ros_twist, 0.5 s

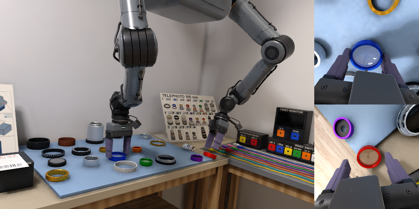R 20 -300 60, 0 39 -92, 82 -52 -22, 77. L 179 106 36, 0 0 -100, -2 -100 0, 69. Base. Camera -604 655 334, 73 -68 -10, -68 -73 9

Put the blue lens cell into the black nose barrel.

right_twist: {linear: {x: 0.000, y: 0.000, z: 0.000}, angular: {x: 0.00, y: 0.00, z: 0.00}}
right_gripper: {position: 0.077}
left_twist: {linear: {x: -0.091, y: -0.127, z: 0.061}, angular: {x: 0.00, y: 0.00, z: -0.34}}
left_gripper: {position: 0.056}
cmd_vel: {linear: {x: 0.000, y: 0.000}, angular: {z: 0.000}}
